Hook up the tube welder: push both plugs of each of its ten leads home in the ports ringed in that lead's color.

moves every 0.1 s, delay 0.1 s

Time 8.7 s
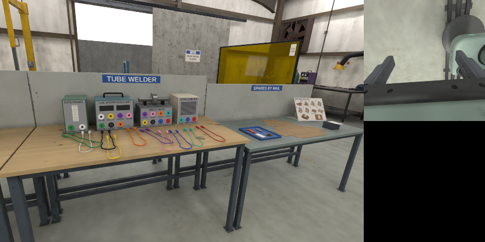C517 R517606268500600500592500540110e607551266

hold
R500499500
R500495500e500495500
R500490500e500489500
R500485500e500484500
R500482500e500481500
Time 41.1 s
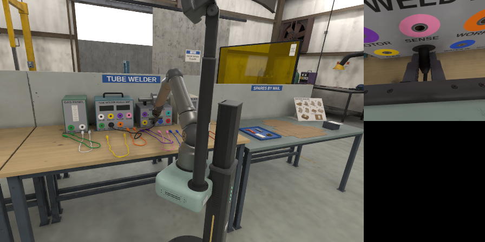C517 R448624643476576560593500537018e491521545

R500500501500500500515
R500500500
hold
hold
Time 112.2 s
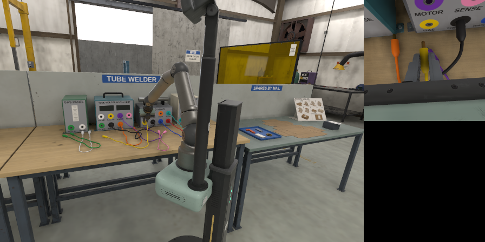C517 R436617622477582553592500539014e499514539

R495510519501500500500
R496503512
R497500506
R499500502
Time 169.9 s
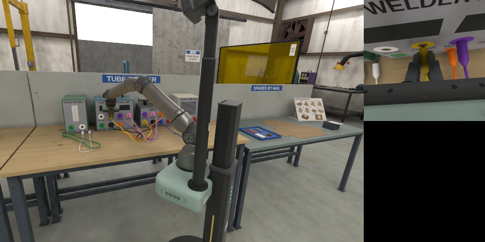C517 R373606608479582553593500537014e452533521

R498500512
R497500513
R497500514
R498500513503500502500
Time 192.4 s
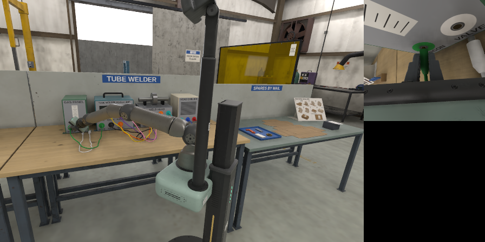C517 R310623582422545544559576526014e432571516

R499499508
R498499511502502501500
R498499514
R497499516
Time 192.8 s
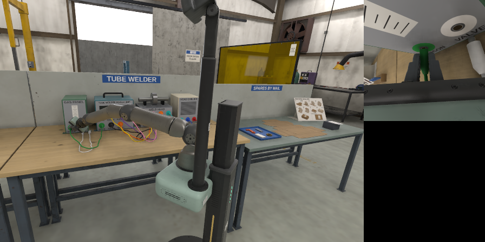C517 R310623582423545545559576526014e432572516

R498499514502501501500
hold
R499499512
hold
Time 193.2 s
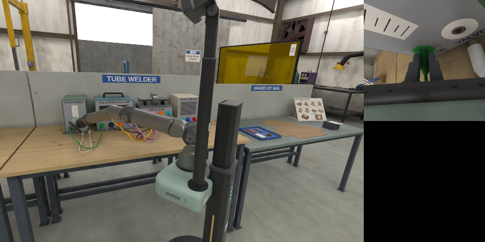C517 R309623583423545545559576526014e432574517

R499499512
R499499506501501501500
R500500501500500500515
R500500500
hold
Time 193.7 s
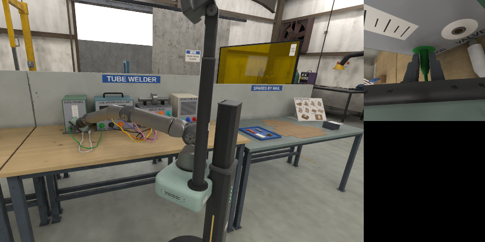C517 R309623584423545544560576525029e432573517

hold
R501499500
R505496497
R510493493
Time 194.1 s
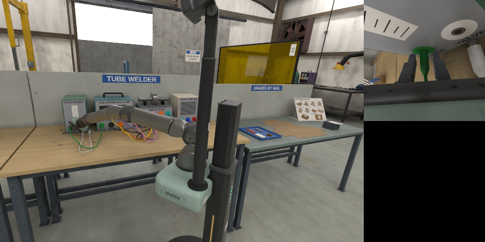C517 R309623584423545545560576526029e432573517

R511488489502499497500
R509486486504498494500
R508487487506498490500
R510490491508497487507
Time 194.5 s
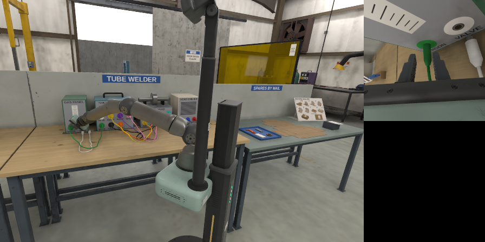C517 R314619579424547545562573529029e433561512

R512492494510496486500
R515493497510496486500
R517497501510496485500
R517500505510497485500
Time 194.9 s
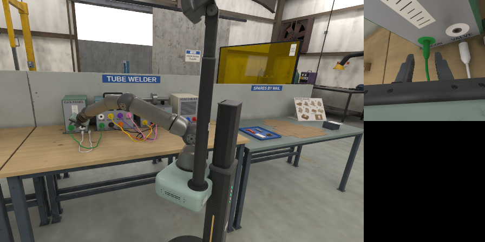C517 R319615576432555548573554542036e434554505

R516503508509497485500
R514505509509496486500
R513508512510496486500
R510511511510496485500
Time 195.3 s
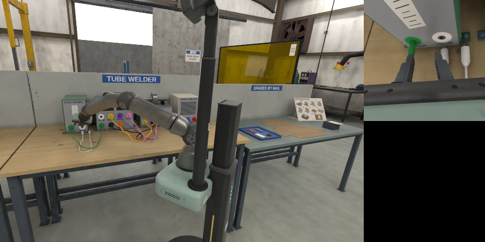C517 R326616579442561553579530553036e434552503

R507513509510496486500e496512503
R506514509509496487500
R503513506506498491500
R501512503
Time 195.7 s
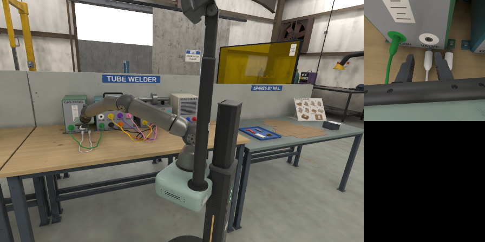C517 R330622584452564560579502561036e432558504

R500508501
R500503501500500500500
hold
hold
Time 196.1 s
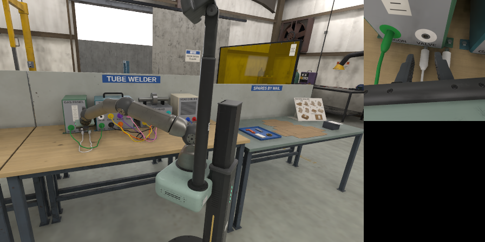C517 R330624585453564561579500561036e431560504

hold
R498503501
R497506503
R495511505
R494514506
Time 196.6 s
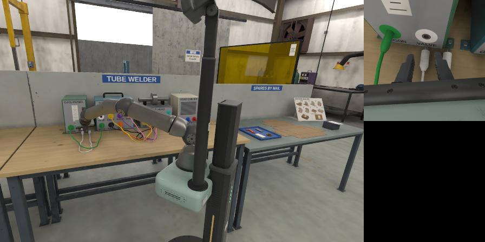C517 R329626585453564561579500561036e431562505

R495515505
R498512503
R499507501
R500503500
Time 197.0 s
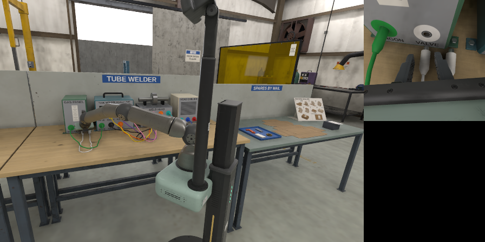C517 R327632587453564561579500561036e430569508

hold
hold
hold
R499500500500500500464
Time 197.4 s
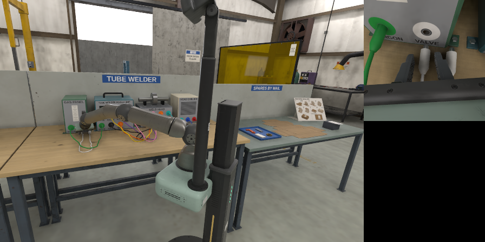C517 R327632587453564561579500561036e430569508

hold
hold
hold
R501497499
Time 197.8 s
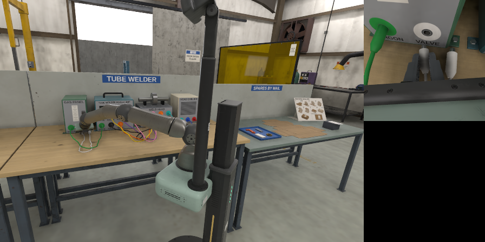C517 R327632587453564561579500561016e430570508

R502492498
R502485496498501503500
R503479493496505507500
R504477491494508511500
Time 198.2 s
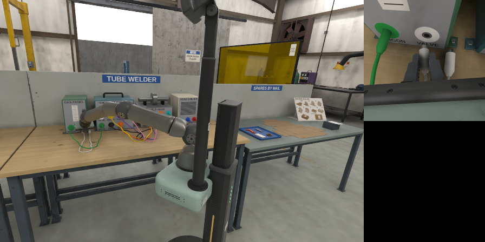C517 R328628586452564560580504559016e430566507

R505477489492508513500
R506481488492508513500
R506487486492509513500
R502499492493509512500
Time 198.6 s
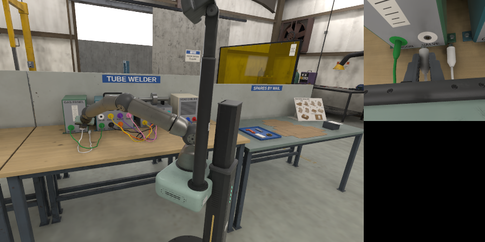C517 R331618580447561559584529545016e432552498

R498511505494508511500
R494516514495505508500
R493510517498502504500
R495503515
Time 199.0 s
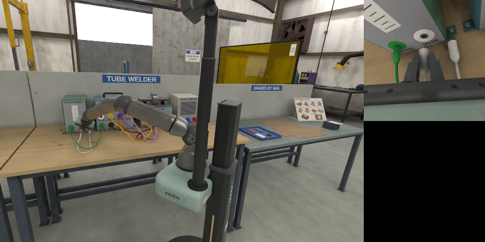C517 R329623584445559559584542536016e431556499

R496501509
R498500505
hold
hold
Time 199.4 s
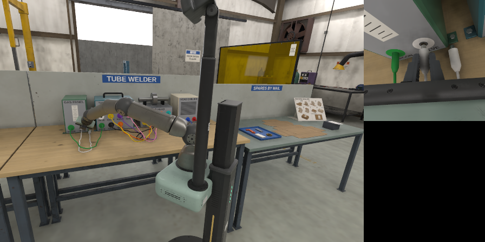C517 R328623587445559560583542536016e431561504

hold
R500500500500496500500
R500501500500493501500
R501500501500495501500
R500500501
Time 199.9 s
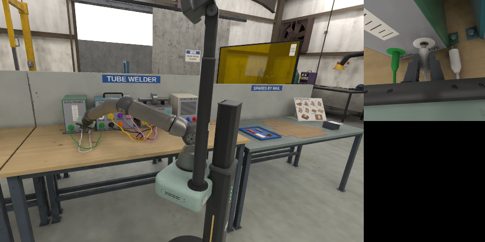C517 R328623587441558556581543541016e433558507

R499501504
R498501506
R497501507501499500500
R497500509
